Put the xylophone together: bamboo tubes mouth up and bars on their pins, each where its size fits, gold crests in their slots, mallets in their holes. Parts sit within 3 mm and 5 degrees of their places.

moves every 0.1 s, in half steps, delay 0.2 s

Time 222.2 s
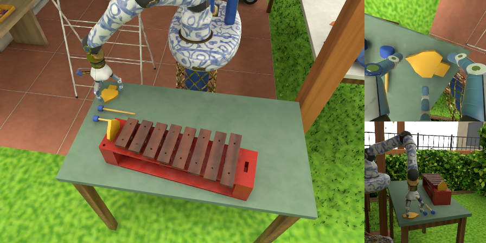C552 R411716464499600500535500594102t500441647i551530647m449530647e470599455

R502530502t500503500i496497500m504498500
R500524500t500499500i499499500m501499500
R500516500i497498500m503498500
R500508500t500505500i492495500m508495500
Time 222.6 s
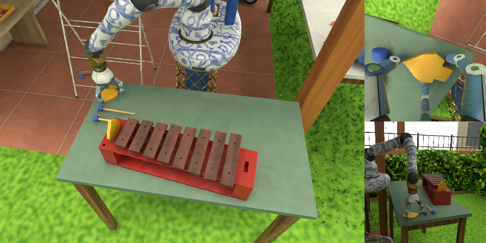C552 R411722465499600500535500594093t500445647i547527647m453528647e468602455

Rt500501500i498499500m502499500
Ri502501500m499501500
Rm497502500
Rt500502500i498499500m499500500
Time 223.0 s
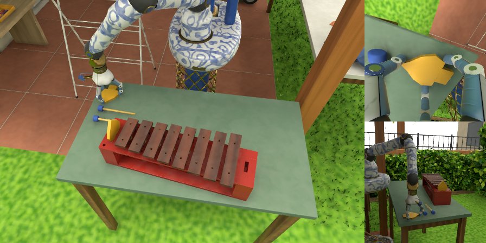C552 R411723465499600500535500594089t500446647i545526646m455526647e468603455

Rt500504500i496498500
Rt500505500
Rt500505500i496497500
Rt500505500i496497500
Rt500499500i496497500
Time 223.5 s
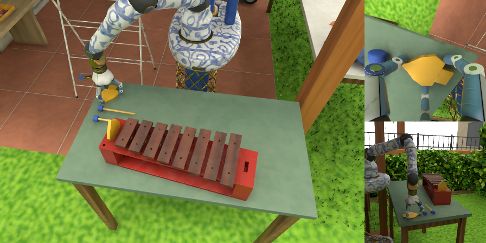C552 R411723465499600500535500594086t500450647i543525646m454526646e468603455

R502502498t500501499i498499500m503498500
Rt500506499i493496499m509495499
Rt500511499i488493499m514493499
Rt500511499i486492498m515492499
Rt500509499i487494498m515491499
Rt500508499m514492499
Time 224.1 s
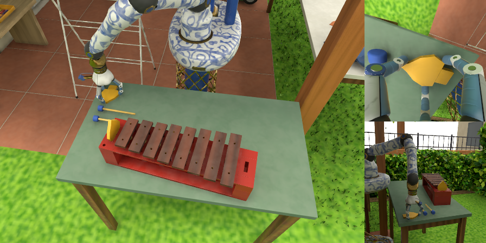C552 R411723465499600500535500594081t500453646i541522646m455526646e468603454

hold
Ri487496499
hold
R500500500
R500490500
R504476499500498498500i487497498
R517458489500490488500e517484497
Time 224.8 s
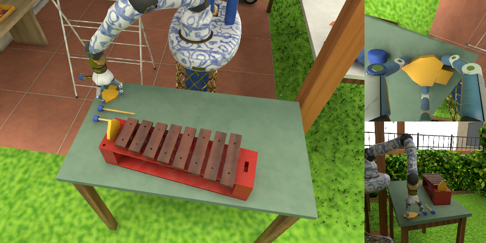C552 R411722465499600500535500594080t500454647i540522646m454526646e468602455

R531446478501482476500
R556452465497474465500
R577468455492466458500
R582480452487464452500i487498498
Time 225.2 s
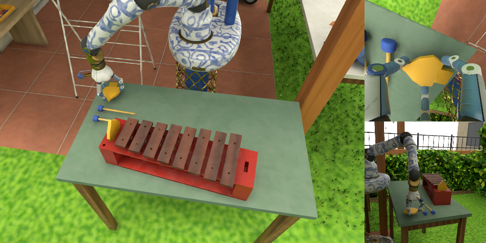C552 R416713461511599501525497597080t500454647i540522646m454526646e471598455

R580486451482464449500
R575490454474466450500
R572492458467470452500
R570494459462474455500
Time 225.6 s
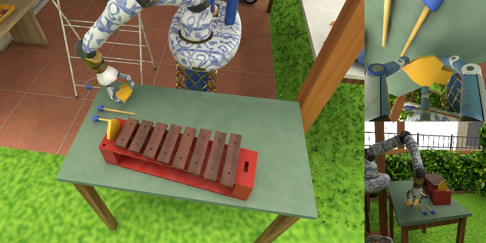C552 R435709451544590498498503600080t500454646i539523646m454526647e467600457

R568494459458476457500
R567494461453480460500
R567494461448484463500
R569494461446490466500e469534514
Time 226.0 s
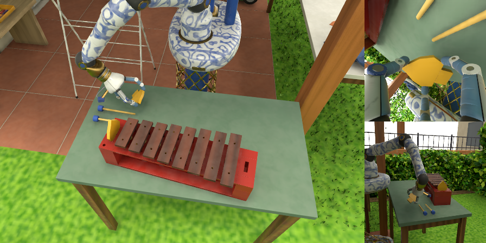C552 R451707441572569488483534592080t500455646i539523646m454526647e459605461

R569494461443494468500
R572494460441498471500
R574494460440502475500
R578494457439508481500t500506499i488498498m516493498
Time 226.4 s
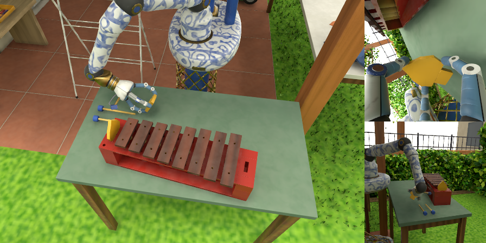C552 R467706432587541472489571569080t500455646i539523646m453526647e453612464

R581496455440512484500
R576506460448514487500
R565516464459514491500
R542522476472510496500
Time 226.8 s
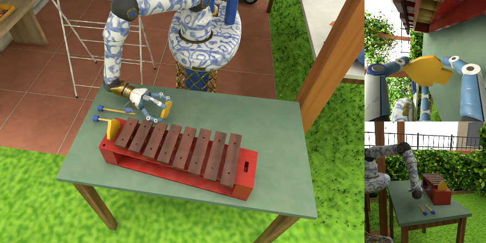C552 R484704422589512455503595532080t500455646i539523646m454526647e449621466

R519522490484506499500
R507514497494504499500
hold
hold
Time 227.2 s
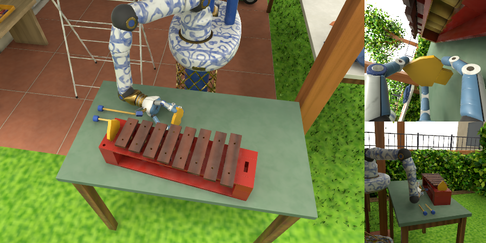C552 R492708418586501449507599513080t500455646i539523646m454527646e448629466

hold
hold
R498504500502500500500
R496508497504498499500t499505499i488498498m517493498
R498508498505498497500
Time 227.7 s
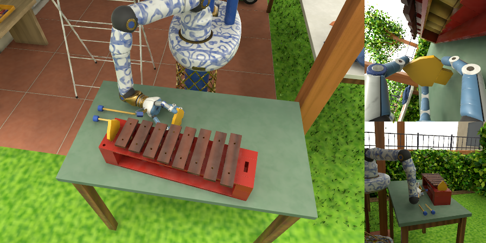C552 R492709418586501449507599514080t500455646i539523646m454527647e448629466

R498508498505500497500
R498508498504500499500
R498508498
R500506498
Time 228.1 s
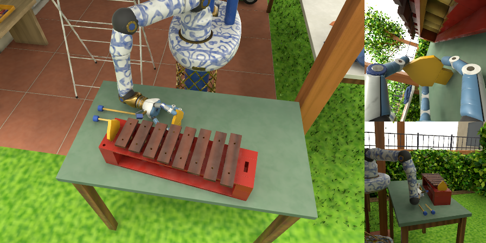C552 R491711417586501449509598517080t500455646i539524646m454527646e448631465

R500504500
hold
R500502500
hold
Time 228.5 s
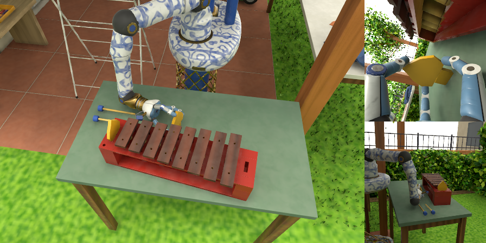C552 R491712417586502449509598518080t500454646i539523646m454526646e448632465

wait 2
Rt500503500i494499500m509497500
Rt500501500i500500501m500500501
Rt500499500i501501500m499501500
Rt500498500i501501500m499501500
Rt500498500i502502500m499501500
Rt500497500i502502500m498501500
Rt500491500i509505500m494504500
Rt500491500
Rm497502500
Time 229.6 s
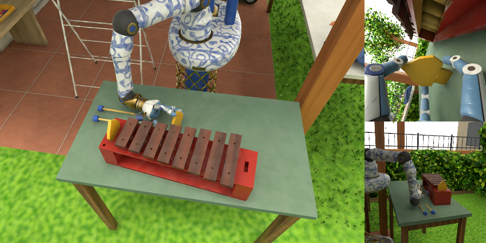C552 R491712417586502449509598518090t500449646i543525647m450528647e448632465

Rm501500500
R498500502m503499500
R493500507
R483498511m502499500
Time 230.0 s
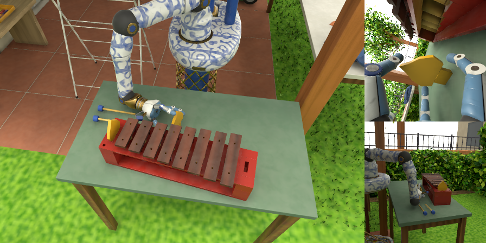C552 R491712417586502449509598518101t500442646i549529647m448530647e448632465

R477498514
R477500514
R481500510
R489500506
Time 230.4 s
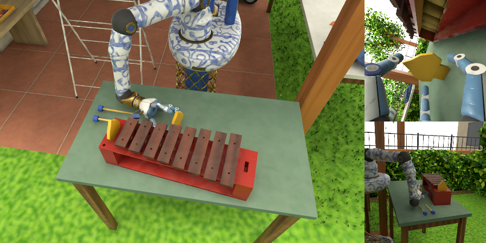C552 R487712420586502449509598518100t500442646i550529647m449529647e447633467

hold
hold
hold
R495492503t500505500i495497500m504497500
R491482506502498500500t500511500i491495500m509495500
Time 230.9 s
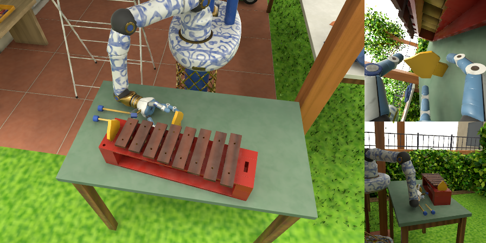C552 R485712420586502449509598518100t500442646i550529647m449529647e446633468

R489460506506494501500t500511500i490494500m510494500e507460493
R491438504512490502500t500508500i490494500m510494500
R495424503523480509500t500507500i490494500m510494500
R498420502534470513500t500510500i489494500m510494500
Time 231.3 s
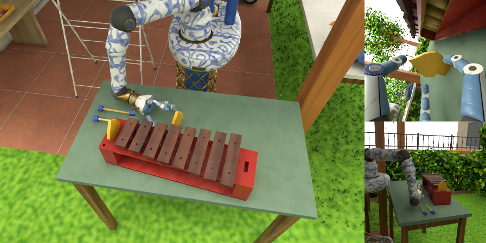C552 R483706422588504452507597522080t500452646i541524647m458524647e448623467

R502426498541466517500t500511500i489494500m511494500
R507438495544466523500t500512500i489494500m511494500
R511450494543468529500t500512500i495497500m510495500
R516456493540470533500t500505500i495497500m505497500
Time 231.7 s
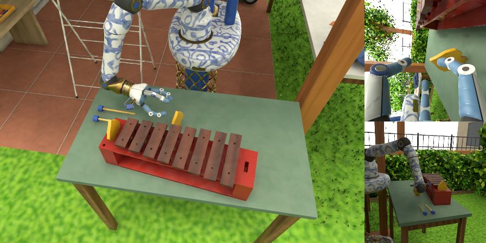C552 R483690422594525474490588546054t500464646i529517647m469517647e460602461

R518460491537472536500t500505500m503498500
R522464490534476542500t500502499i495497498m504497498
R529470490531478545500t500502500i499499500m501499500
R531478490527478548500
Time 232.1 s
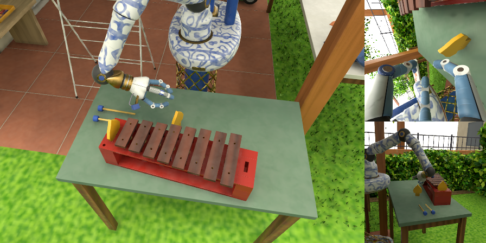C552 R486681422585552505458564564038t500473646i523513647m477513647e477589457

R528494492520480553500
R526512493511484557500
R522526494502486558500
R515532495494488558500
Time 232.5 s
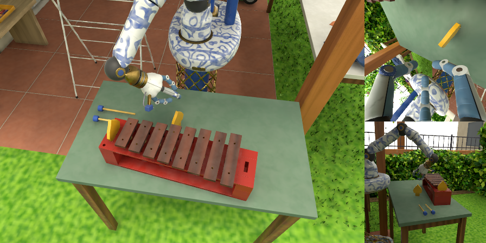C552 R491679420558577526431531565036t500474646i523513647m477513647e497580455

R511536498486490556500
R510538500477490554500
R508540502466490548500
R505542503459490541500
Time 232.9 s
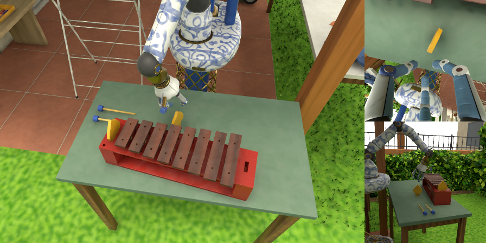C552 R493687419520595523419502559036t500474646i523513647m477513647e514573459

R504540503457492528500
R502536502461492519500
R500530502473494511500
R500520502485498505500
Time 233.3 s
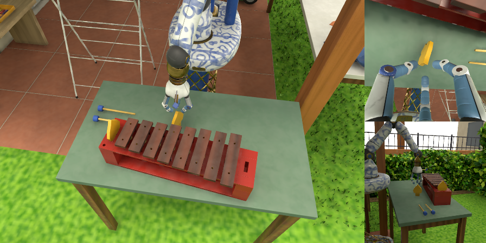C552 R494695418494600494416498554036t500474646i523513647m477513647e520568466

R500510502
hold
hold
hold
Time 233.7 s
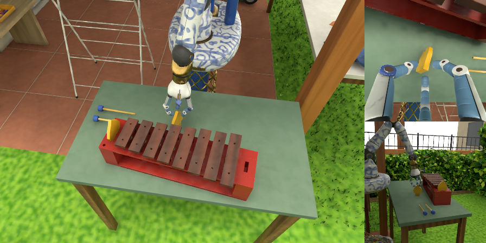C552 R494699418491598485415500553036t500474646i523513647m477513647e519568466

hold
R498508500500498500500t500505500i496498500m505498500
R496514499
R496524497500498500500t500502500i498499500m502499500
R496530497t500504499i494497498m506497498
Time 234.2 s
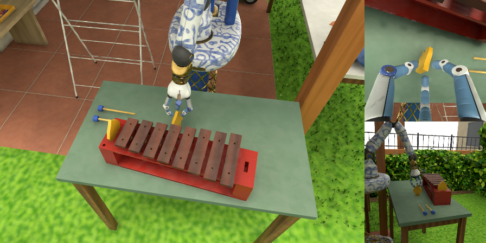C552 R493701418491598484415500552030t500477646i520511647m480512647e518569465

R496526497t500501500i499499500m501499500
R498516498
R500508500
hold
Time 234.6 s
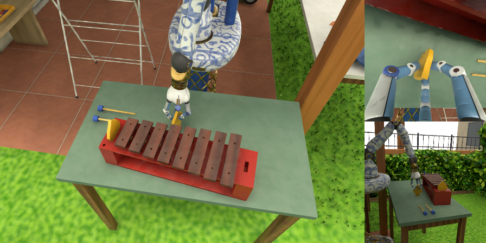C552 R493706418491598485414500551025t500479646i518510646m483510647e516572461

hold
hold
Rt500504500i495498500m505497500
hold
Rt500505500i495497500m505497500
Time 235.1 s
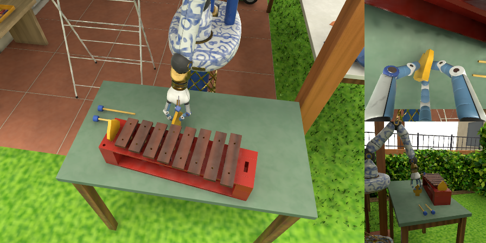C552 R493706418491598484414500551025t500479646i518510647m482510647e515572460

Rt500502500i495497499m505497499
Rt500499500i495497500m501499500
Ri495497499m500500499
Ri495497500
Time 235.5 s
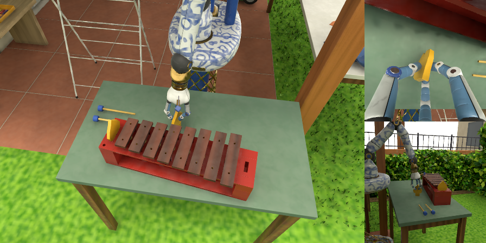C552 R493706418491598484414500551016t500482647i513508647m488508647e515572460

Rt500504498i497498498m504497498
Rt500510496i492495495m510494495
Rt500514494i488491491m516491492
Rt500515494i487490491m514491492
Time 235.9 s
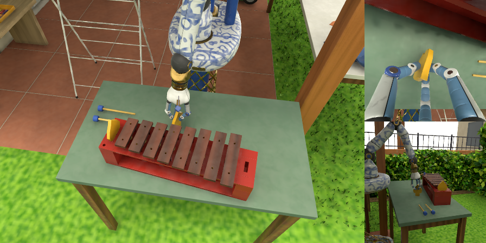C552 R493706418491598484414500551012t500481647i509506647m489507646e515572460

Ri490490492m510491493
Rt500513494i488491491m511491492
hold
hold
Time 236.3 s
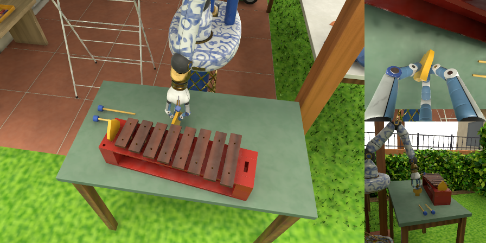C552 R493706418491598484414500551007t500483647i506506645m494506644e515572460

R500488500
R500474498
R502454498498498500500
R505436495
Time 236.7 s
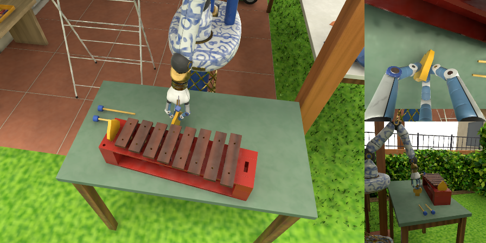C552 R493705418491598484414500552006t500483647i506506645m494506644e516571462

R511420488498498502500
R521410478496498501500
R531410468494496499500
R537414459495496497500
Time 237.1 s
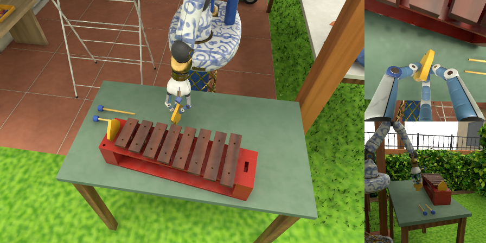C552 R495689416491598482413501550006t500483647i506506645m494506644e522563474

R545426450495496497500
R553434443495494497500
R558442436495492495500
R560450435493494494500
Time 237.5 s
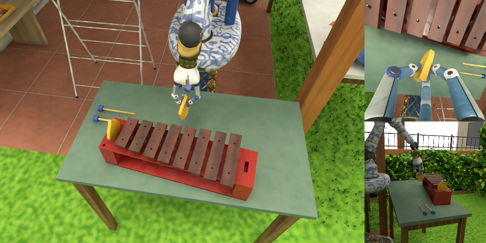C552 R504671406494597477412505547006t500483647i506506645m494506644e525559481

R561456433491492492500
R563458431492490490500i489491492
R563462431492490490500
R566466430490492490500
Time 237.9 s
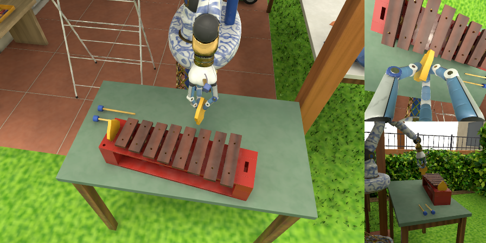C552 R518660391500596472410512541006t500483647i506506645m494506644e528561478

R566472428490490490500
R566484428490490488500
R566502428490490488500
R563524431490488488500
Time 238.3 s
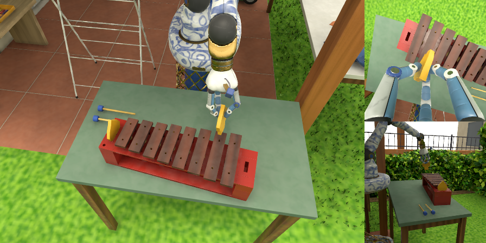C552 R532653375509594467408520534006t500483647i506506645m494506644e531566471

R551552443492488488500
R535574458492490490500
R519580475492492490500
R509570488493494493500
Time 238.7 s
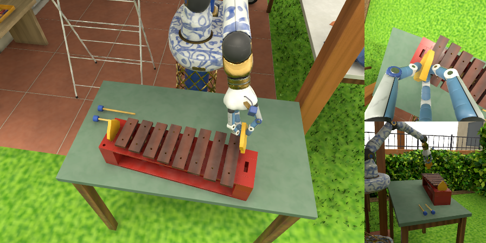C552 R546661362519591464408529525006t500483647i506506645m494506644e532576459

R503552496495496495500
R500532500
R498514502
hold
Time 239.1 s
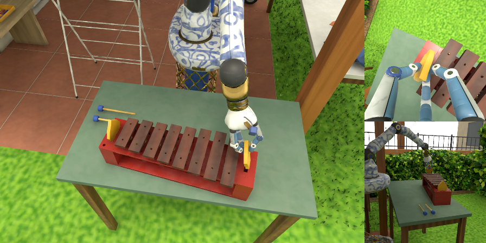C552 R548674359525589461408534520006t500483647i506506645m494506644e530580455

Ri490490493
R500500500
Ri488491492
hold
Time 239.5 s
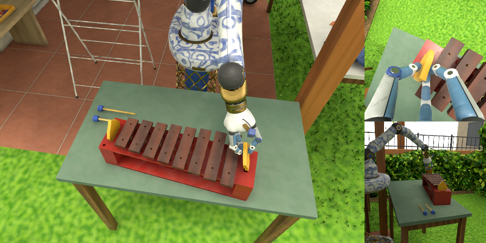C552 R548675359525589461408534520006t500483647i506506645m494506644e529580454

hold
R500506502498498500500
R497512504
R497510504
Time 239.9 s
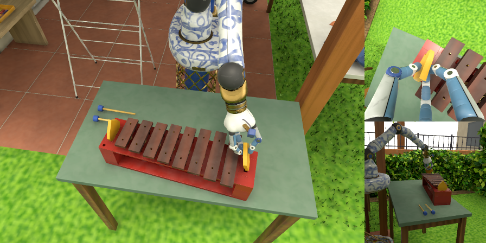C552 R548676359525589461408534519006t500483647i506506645m494506644e529581454

R500506502
R497504504
R497502505
R501500504503500507500
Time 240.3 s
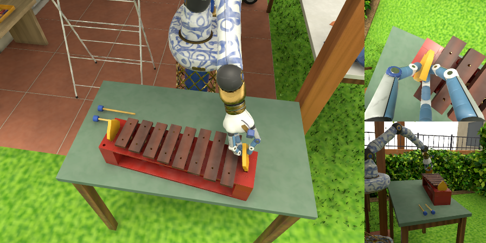C552 R548678359525588460408534518006t500483647i506506645m494506644e528581454

R508500500507502514500
R516500491513502517500
R517502485516502520500
R514504482520502521500
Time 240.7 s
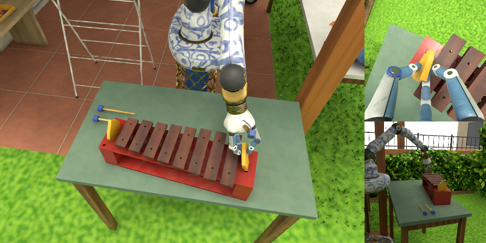C552 R548678360519591464406528520006t500483647i505506645m494506644e535583453

R513508484519502516500
R511514488514502513500
R508518491508500510500
R503520495
